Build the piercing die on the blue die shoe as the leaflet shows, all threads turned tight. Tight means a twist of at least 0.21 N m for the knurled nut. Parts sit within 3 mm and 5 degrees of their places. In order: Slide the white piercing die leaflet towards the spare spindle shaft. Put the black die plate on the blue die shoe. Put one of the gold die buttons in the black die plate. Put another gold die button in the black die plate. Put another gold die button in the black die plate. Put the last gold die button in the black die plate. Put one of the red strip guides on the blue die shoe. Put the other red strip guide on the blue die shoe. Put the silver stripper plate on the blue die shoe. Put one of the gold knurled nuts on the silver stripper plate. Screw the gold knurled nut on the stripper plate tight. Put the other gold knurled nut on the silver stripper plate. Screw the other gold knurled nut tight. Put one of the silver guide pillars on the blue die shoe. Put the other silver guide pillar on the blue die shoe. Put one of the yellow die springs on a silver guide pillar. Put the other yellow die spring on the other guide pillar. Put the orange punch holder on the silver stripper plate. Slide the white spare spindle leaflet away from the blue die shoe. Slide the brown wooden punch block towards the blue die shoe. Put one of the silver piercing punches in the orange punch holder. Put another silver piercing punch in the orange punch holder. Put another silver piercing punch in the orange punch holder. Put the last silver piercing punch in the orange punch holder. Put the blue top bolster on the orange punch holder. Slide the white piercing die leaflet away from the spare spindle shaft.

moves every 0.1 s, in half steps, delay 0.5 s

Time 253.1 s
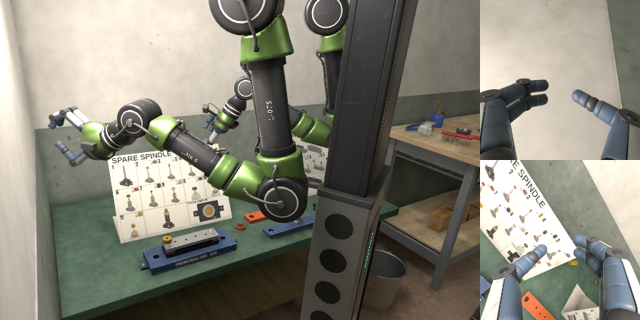C521 R475590538448561559514437577040t500471646i512528647m488528647e585580507 L394564441403496523496600501032t500525629i512476631m488476631e527581411

B542475499
B545473499
B541475500
B530481500
B516490500
hold
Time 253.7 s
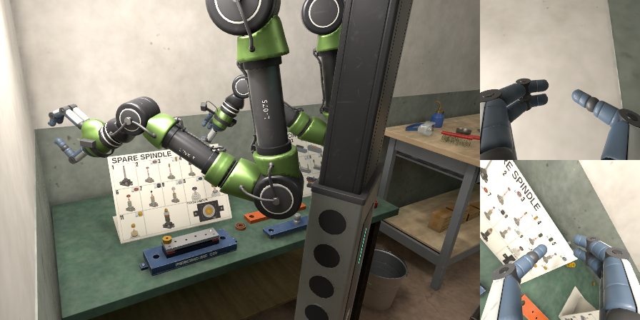C521 R472589544447560560514437576040t500471646i512528647m488528647e581580515 L391563447403495523496600502032t500525629i512476631m488476631e523581419

hold
hold
hold
hold
hold
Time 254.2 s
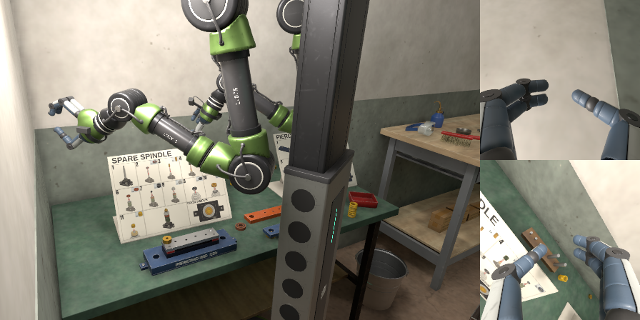C521 R460591567448562559514438577040t500471646i512528647m488528647e571580534 L378564471403496523496600500032t500525629i512476631m488476631e513581438

hold
hold
hold
hold
hold
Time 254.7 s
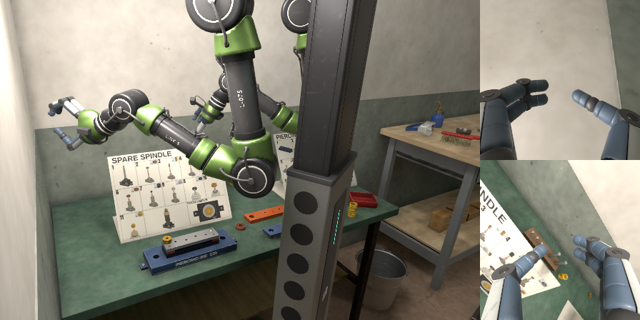C521 R462590564448561560514437577040t500471646i512528647m488528647e571580534 L380564468403496523496600501032t500525629i512476631m488476631e513581437

hold
R499502504
R492510522499496496500
R485522544500492490500
R481536574501486484500
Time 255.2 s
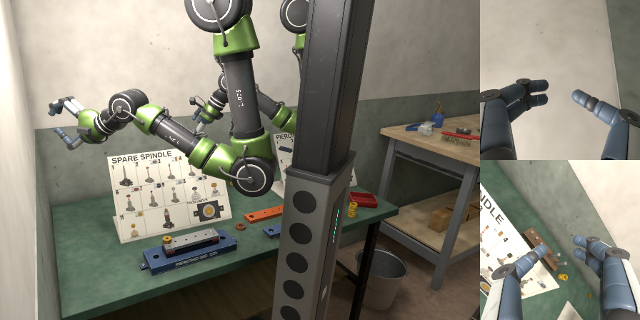C521 R461590564448561559514437577040t500471646i512528647m488528647e571580534 L380564468403496523496600501032t500525629i512476631m488476631e513581437

R484546597502482479500
R495554613503478477500
R509560621505478474500
R529564617508476472500
R544568609510476471500
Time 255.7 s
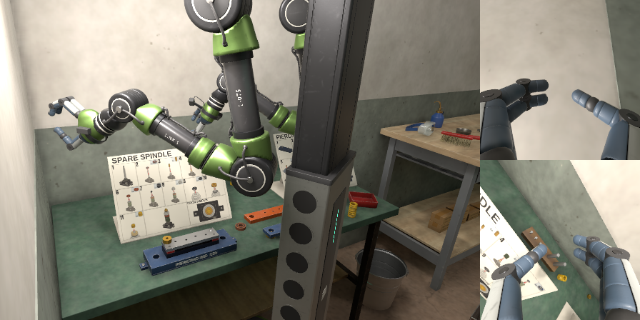C521 R460592568448562558511437577040t500471646i512528647m488528647e569581533 L380564469403496523496600501032t500525629i512476631m488476631e512581437

R558572598512476469500
R568574590512474469500
R578578580511472465500
R584582570511470465500
R591584561510468461500
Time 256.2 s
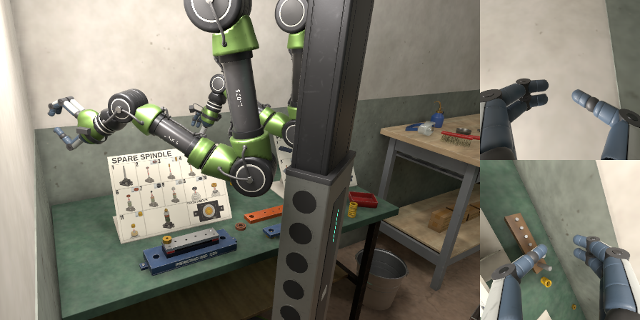C521 R460603590451569552489435576040t500471646i512528647m488528647e555583532 L379564469403496523496600501032t500525629i512476631m488476631e512581437

R595586553510466461500
R598584547509462457500
R599584542507458458500
R598582538503452456500
R598582537501448457500
